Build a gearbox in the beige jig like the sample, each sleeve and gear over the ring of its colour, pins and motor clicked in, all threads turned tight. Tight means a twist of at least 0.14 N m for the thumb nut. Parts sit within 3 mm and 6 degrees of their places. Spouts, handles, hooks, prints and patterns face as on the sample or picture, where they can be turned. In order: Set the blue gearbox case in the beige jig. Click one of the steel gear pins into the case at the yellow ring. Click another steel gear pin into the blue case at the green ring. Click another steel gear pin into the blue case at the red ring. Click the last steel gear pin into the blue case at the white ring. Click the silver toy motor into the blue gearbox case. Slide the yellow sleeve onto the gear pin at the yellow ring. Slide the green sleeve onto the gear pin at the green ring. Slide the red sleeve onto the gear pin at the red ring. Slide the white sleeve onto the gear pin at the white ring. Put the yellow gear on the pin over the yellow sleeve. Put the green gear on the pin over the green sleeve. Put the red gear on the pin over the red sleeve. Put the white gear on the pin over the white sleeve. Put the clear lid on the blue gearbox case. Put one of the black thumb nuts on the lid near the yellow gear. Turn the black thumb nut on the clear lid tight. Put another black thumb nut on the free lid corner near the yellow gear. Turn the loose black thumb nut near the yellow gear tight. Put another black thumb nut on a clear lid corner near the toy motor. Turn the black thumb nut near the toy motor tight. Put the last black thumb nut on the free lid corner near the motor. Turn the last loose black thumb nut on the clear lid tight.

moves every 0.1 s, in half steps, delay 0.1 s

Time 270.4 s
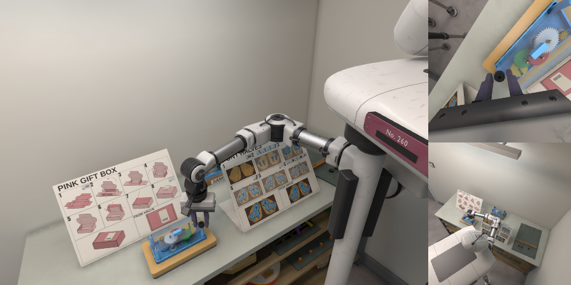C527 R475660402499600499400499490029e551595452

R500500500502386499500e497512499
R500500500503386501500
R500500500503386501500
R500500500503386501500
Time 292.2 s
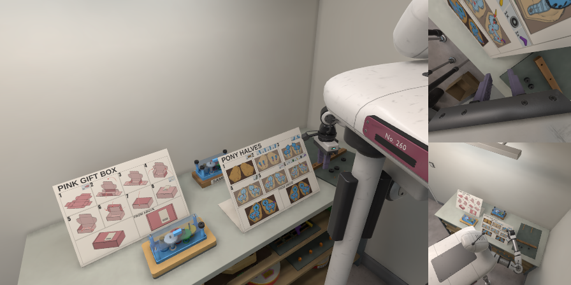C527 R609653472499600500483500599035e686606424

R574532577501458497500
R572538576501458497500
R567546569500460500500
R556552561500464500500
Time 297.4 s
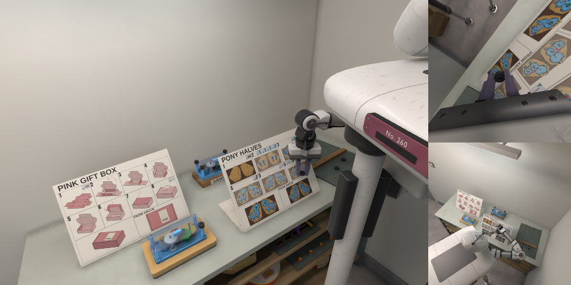C527 R571643444501600499400501505021e656595456

R396472464499464503500
R396472466501464502500
R397474468501464502500
R394474467500464500500
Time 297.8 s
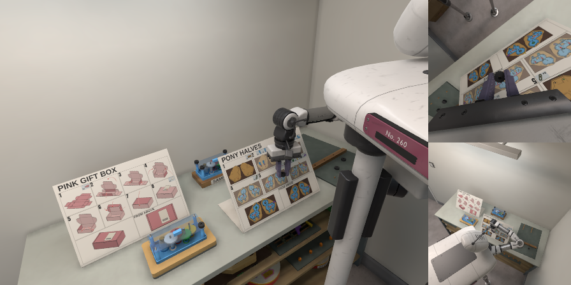C527 R549637437501600499402501480021e630589468

R393476469500464500500
R393478469501462502500
R393482469499462503500
R393484469499464503500
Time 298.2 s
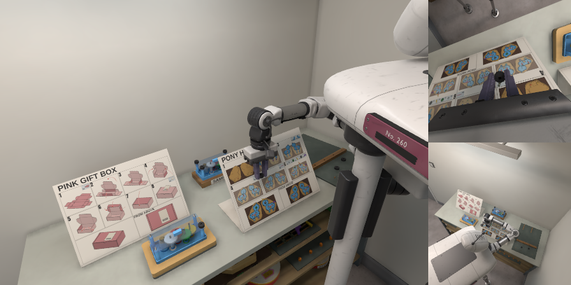C527 R527633430501600499411500454021e604586470

R393486469500464500500
R393490469500464500500
R392496470501464502500
R392506472501464502500e396510466
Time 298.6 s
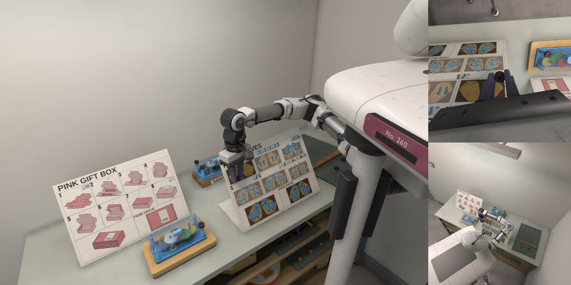C527 R504630423502600498426500433021e580585466

R393518474501464502500e401516462
R397536479501464502500e410528462
R403552483501462502500
R414570487500462500500
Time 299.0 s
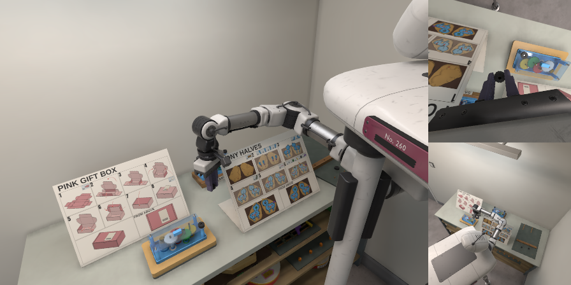C527 R483635418501600499446500416021e560589458

R424578491500464500500
R446572495501472502500
R468562496501478502500
R487544499499486503500
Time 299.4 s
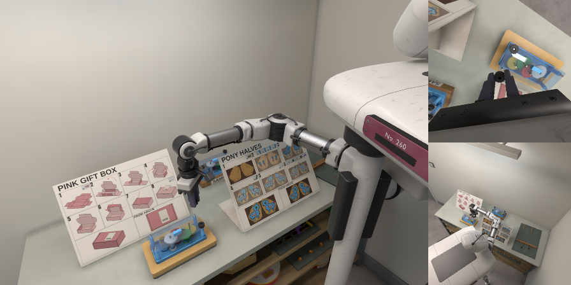C527 R469650416502600499467500405021e550597452

R496530502
R499518503
R501516502
R502512499
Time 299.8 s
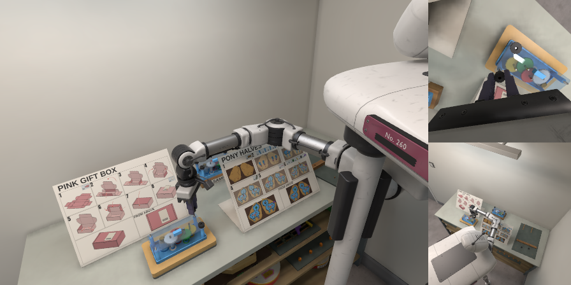C527 R468656416501600499472499404021e550599452

hold
R500502500
hold
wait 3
R500504500
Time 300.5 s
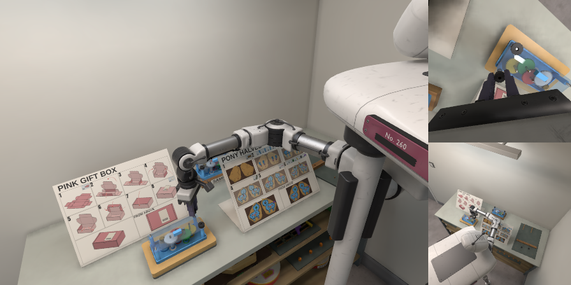C527 R468657416501600499471499404021e550600452

R502506499
R502508499
R500508500
R500508500
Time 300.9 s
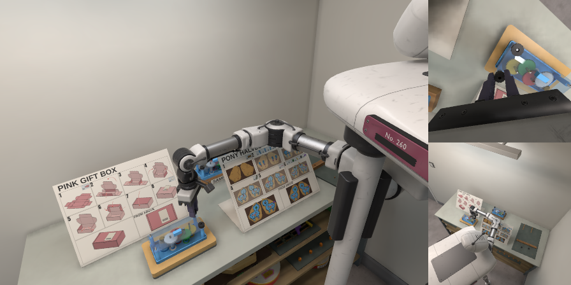C527 R468659416501600499471499404021e551601452

R500508500
R500508500
R500508500
R500506500
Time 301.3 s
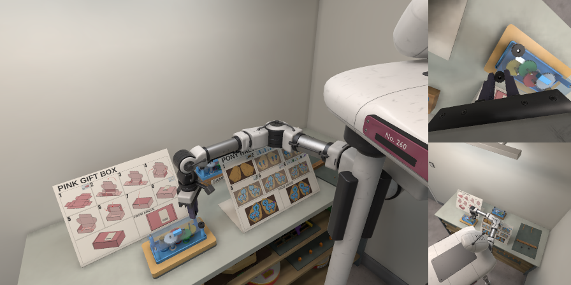C527 R468660416501600499471499404021e551601452

hold
hold
R500506500500544500500
R500506500500590500500
R500506500500612500500
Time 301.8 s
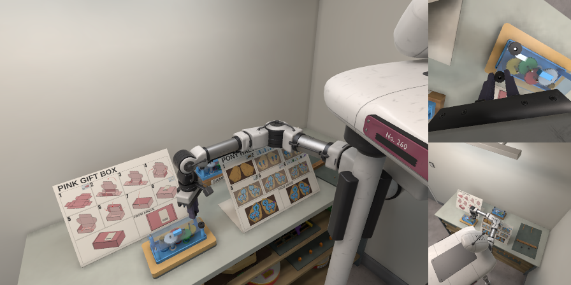C527 R468660416501600499445499417021e551601452

R500504500500614500500
R498504501500614500500
R498504501500614500500
R498504501500614500500
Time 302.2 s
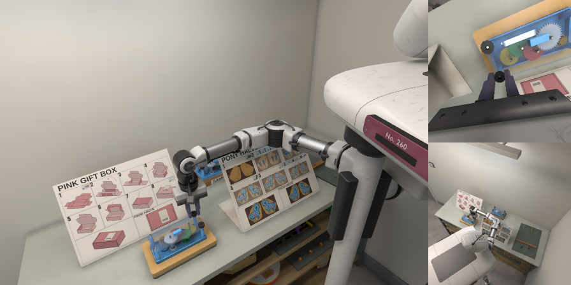C527 R468660416501600499402500482021e550600452

R498504501500614500500e500506500
R498504501500614500500
R498504501500614500500
R498504501500616500500
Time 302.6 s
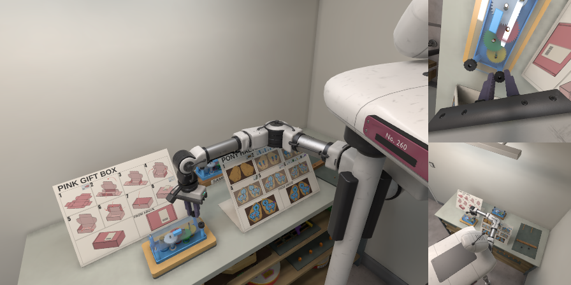C527 R468660416501600499419501559021e550601452

R499504503500616500500
R499504503500614500500
R501504502500614500500
R501504502500614500500
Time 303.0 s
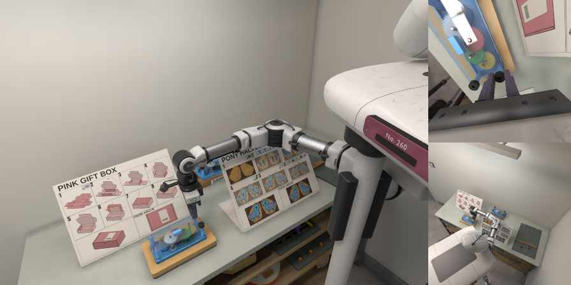C527 R467660416501600499487501599021e550600452

R501504502500614500500
R501504502500616500500
R501504502500616500500
R501504502500614500500
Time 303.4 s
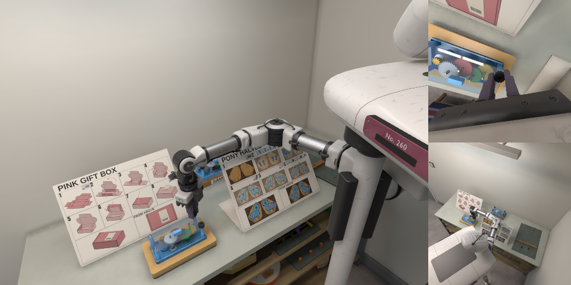C527 R468660416501600499563500578021e550599452

R503504501500614500500e503504503
R503504501500614500500
R503504501500616500500
R502504499500616500500
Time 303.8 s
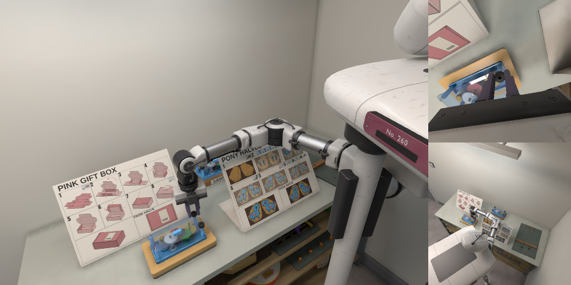C527 R468660416501600499600499508021e551599452

R502504499500614500500
R502504499500614500500
R502504499500606500500
R502504499500570500500
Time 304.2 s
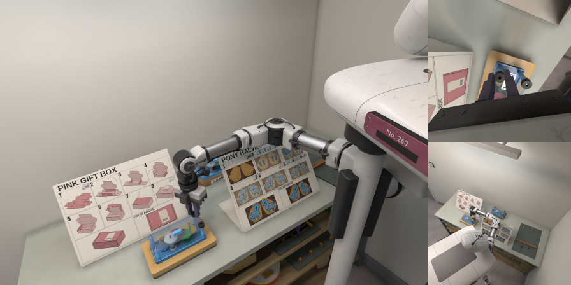C527 R468660416501600499576499435021e551598452

hold
R500504500500506500500
hold
R500504500500500500510
R500504500500500500508
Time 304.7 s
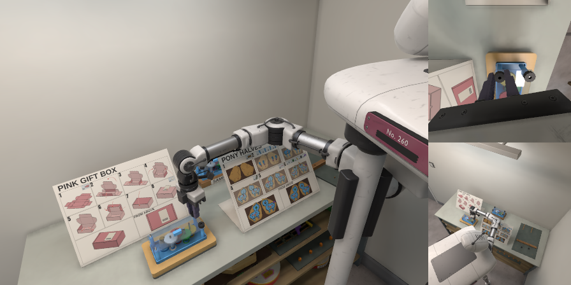C527 R468660416501600499567499426021e551598452

hold
hold
hold
hold
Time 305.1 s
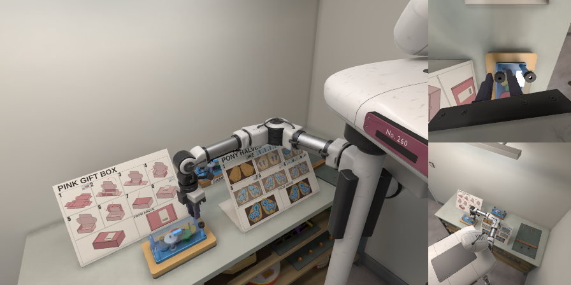C527 R468661416501600499567499426029e550598452

R502500499500492500500
R500500500500454500500
R500500500500414500500
R499500498500390500500
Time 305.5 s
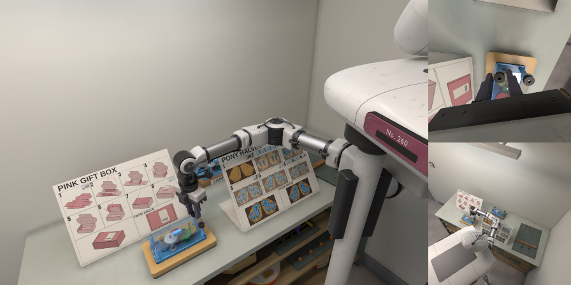C527 R468661416501600499586499449029e551598452

R499500498500386500500
R500500500500386500500
R500500500500386500500
R500500500500384500500
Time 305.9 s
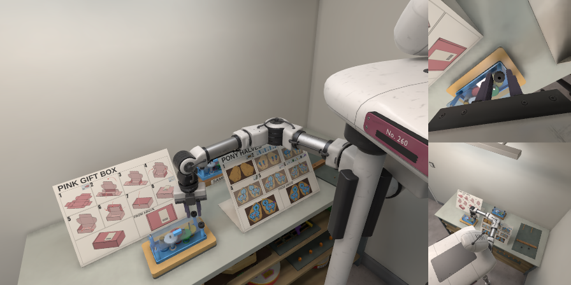C527 R468661416501600499596500528029e551598452

R500498500500384500500e497508499
R500498500500386500500
R500500500500386500500
R500500500500386500500
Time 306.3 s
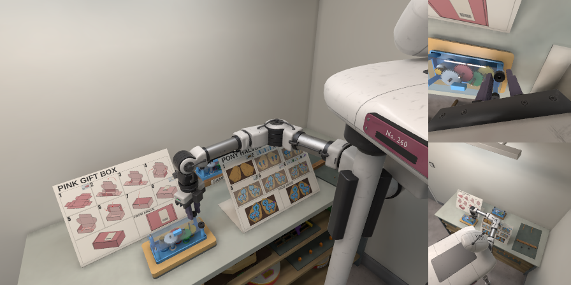C527 R468661416501600499544501590029e551599452

R500500500500384500500
R500500500500384500500
R498500501500386500500
R500500500500386500500
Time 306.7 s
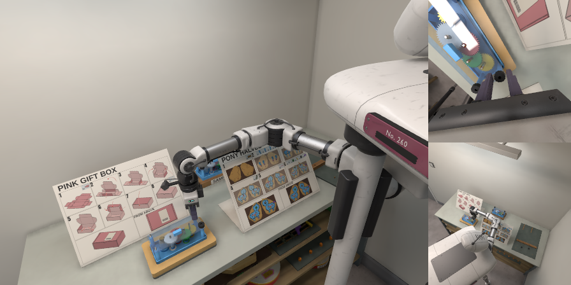C527 R468661416501600499464501593029e550599452

R500500500500386500500
R500500500500384500500
R500500500500384500500e501510502
R500500500500386500500
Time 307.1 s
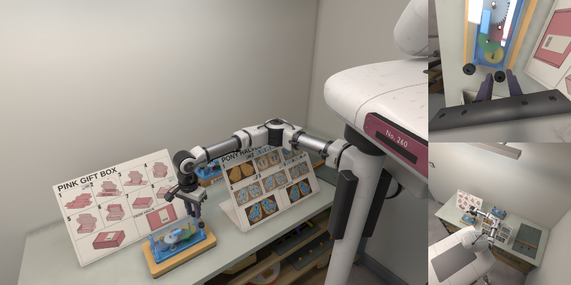C527 R468661416501600499407501537029e550600452

R500500500500386500500
R500500500500386500500
R500500500500386500500
R500500500500386500500
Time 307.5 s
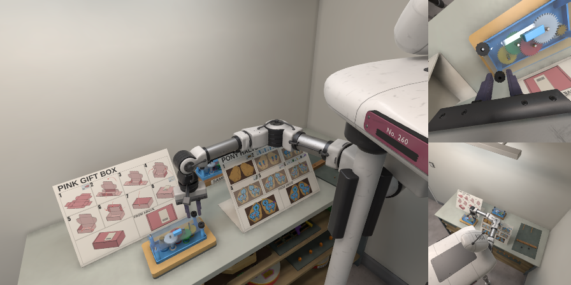C527 R468661416500600499409500458029e551600452

R500500500500384500500
R500498500500384500500
R500500500502386499500e497506499
R500500500502386499500
